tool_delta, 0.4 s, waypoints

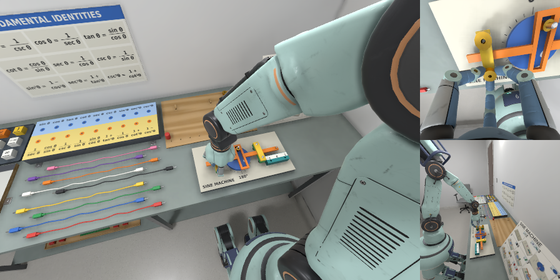R 31 566 258, 0 100 0, 90 0 -43, 19, tips 0 -18 145, 16 9 146, -14 8 146. Base. Camera 635, 0 84 55, 100 0 0

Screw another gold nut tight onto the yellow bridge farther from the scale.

R501499498500500533507t500495500i504503500m496503500 B500500500
